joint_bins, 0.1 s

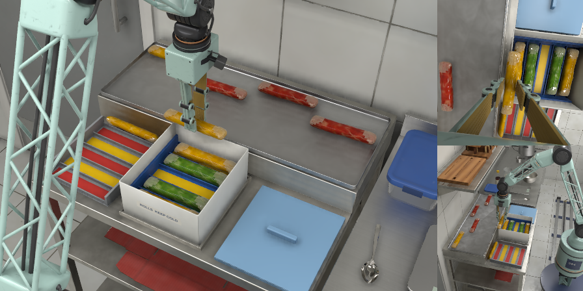R joints 86 22 110 0 47 -86, 73 -666 170, 1 -2 -100, 2 100 -2, 34. Torso joints 15. Base. Camera -560 349 1209, 35 -63 -69, -88 -48 0

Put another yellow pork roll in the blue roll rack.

130 122 138 128 124 126 48 128 128 128 128
